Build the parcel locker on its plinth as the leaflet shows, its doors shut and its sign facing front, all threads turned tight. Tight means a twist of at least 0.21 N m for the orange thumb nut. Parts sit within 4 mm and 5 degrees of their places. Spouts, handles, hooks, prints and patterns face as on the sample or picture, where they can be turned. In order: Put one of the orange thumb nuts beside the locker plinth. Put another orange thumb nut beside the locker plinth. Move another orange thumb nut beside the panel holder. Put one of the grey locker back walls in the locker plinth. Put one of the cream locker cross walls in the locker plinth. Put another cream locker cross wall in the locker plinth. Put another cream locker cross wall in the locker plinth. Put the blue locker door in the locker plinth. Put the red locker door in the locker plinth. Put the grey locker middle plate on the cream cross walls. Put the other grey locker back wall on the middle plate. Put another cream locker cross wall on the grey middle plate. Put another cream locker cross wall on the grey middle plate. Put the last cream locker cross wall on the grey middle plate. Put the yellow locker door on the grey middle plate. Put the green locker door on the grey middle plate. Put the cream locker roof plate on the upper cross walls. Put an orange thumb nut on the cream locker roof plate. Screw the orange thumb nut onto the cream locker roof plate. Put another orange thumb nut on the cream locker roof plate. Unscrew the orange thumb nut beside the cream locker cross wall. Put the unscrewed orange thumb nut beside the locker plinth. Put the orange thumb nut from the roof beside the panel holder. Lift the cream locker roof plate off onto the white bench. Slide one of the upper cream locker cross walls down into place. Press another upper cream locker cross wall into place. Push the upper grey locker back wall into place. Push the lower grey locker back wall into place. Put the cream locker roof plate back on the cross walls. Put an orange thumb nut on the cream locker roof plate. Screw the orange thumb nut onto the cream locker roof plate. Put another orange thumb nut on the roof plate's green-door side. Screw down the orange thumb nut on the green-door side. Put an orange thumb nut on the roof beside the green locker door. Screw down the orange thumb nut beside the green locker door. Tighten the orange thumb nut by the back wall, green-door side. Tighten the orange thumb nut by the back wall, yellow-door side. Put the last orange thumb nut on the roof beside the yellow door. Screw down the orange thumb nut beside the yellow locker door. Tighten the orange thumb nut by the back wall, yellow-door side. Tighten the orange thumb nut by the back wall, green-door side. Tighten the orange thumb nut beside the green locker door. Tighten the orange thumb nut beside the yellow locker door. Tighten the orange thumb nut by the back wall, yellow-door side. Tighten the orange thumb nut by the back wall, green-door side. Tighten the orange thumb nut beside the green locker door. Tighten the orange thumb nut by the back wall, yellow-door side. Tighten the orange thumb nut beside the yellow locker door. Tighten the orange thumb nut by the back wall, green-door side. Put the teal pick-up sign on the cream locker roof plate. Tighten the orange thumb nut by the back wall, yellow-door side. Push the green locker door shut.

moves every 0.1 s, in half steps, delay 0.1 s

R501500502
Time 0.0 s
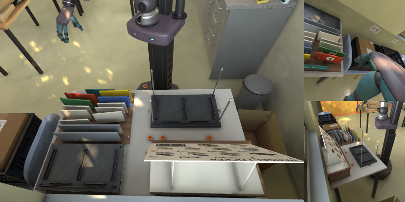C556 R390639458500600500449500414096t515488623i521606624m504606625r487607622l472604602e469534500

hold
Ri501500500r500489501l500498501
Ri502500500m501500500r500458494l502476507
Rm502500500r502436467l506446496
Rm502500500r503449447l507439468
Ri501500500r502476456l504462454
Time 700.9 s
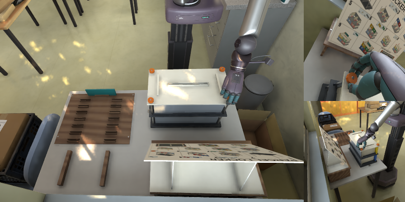C556 R581669364500600501459501409018t512530624i524563625m506562625r490540563l479539556e609550444

R500496500498568500500l501501498
R500496500498568502500m500485493r500500497l500501498
R500496500498568502500t510534485r500500497l500500498
R498496500500568500500
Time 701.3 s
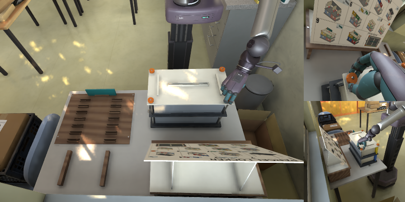C556 R581669364500600500427500432017t510530623i524563625m507562625r491540559l479540554e622570456

R498496500500568500500t512534485m499483492r500501498l500501498
R498496500500568500500
R498496500500566502500
R498496498500554500500t514534485r499501499l500501499
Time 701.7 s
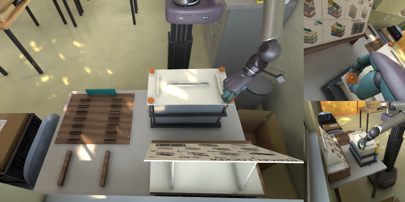C556 R581669364500600500406500465017t510531623i524563625m507563625r491541558l479541552e623580455

R496496498500540500500
R496496498500528500500
R496496498500524500500t515534484m498482491r500501499
R496496498500524500500
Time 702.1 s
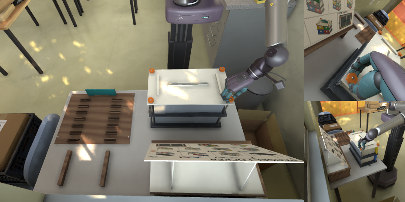C556 R581669364500600500401500484017t510531623i524563625m507563625r490542557l478542551e622583452

R496496498500524500500
R498498502500500500500
Rt517534485i497482493r500501499
hold
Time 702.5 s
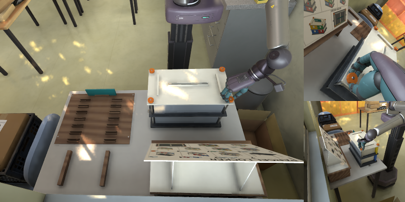C556 R582669364499600500401499488017t511531623i524563625m506562625r490542556l478542551e622584451

hold
hold
hold
R498498502
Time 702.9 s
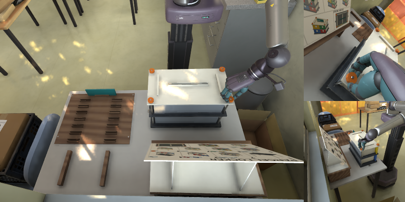C556 R582669364499600500401500487017t514530624i525564625m506562625r490543556l478542551e622583451

hold
hold
Rt513534484i496480492m499484492
hold
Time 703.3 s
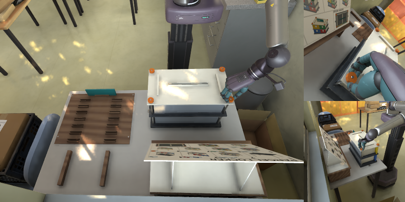C556 R582669364499600500401499487017t515531624i525564625m506562625r490543556l478542551e622583452

R498498502
hold
hold
Rt511533485i496477491m501488494
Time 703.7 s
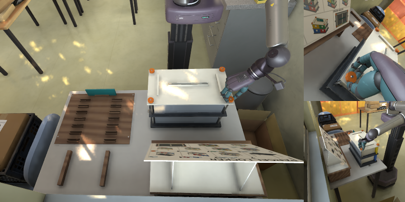C556 R582669365499600500401499487015t517531624i526565625m505558623r490543556l478542551e622583452

hold
Rt508525490i496482494m501492496
Rt502509498i497494499m500497499
Rt499499500i499501500m499501500
Rt500497500i499503500m499503500
Rt501495500i500505500m499504500
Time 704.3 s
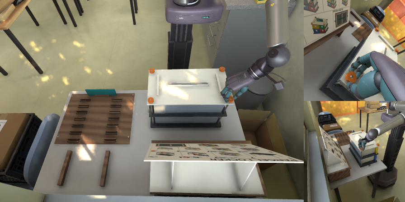C556 R582669365499600500401499487020t515529624i525568626m504561624r490543556l478542551e622583452

Rt501491500i499508499m501511500r500498504l500499501
Rt499493500i499508499m501512501l501498505
Ri499503500m503511501r500498507l500499504
R494496502500498500500i499498500m502503501l500499503
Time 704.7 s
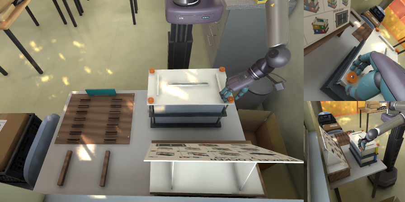C556 R582669364500600500401500487038t516522624i524576625m505573625r490541560l479540555e622583451

R490476502500490500500m501499500r500500504l500500502
R482454500500478500500r500500502
R452444499500462498500r500500502l500500502
R416452502500450500500r500500502
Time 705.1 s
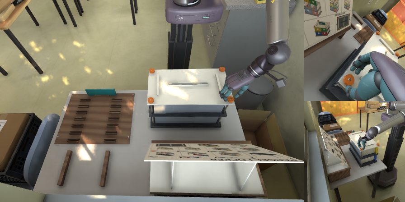C556 R579663364500600500403500477036t515521624i524572625m506572625r490540564l478540557e622577453

R386466504500442500500l500500502e480418490
R372480506500442500500
R364488505500442500500
R364494507500444500500
